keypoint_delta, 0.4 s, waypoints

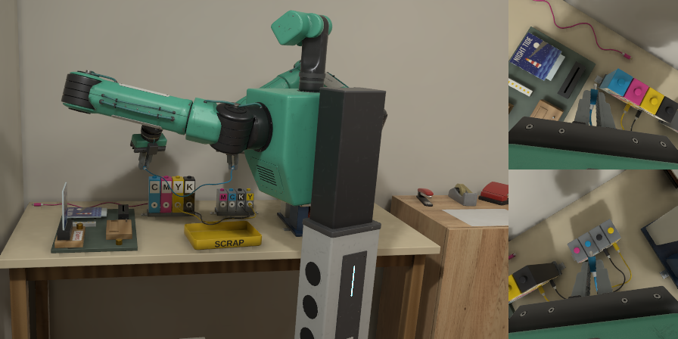R -51 437 1973, 6 90 42, 99 0 -13, 10. L -360 436 1896, -23 91 36, 84 -1 55, 10. Base. Camera 637, 1 22 98, 100 -6 0

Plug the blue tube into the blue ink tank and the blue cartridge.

R532609474480501492459501506 L525608476520501500533500523 B500500500
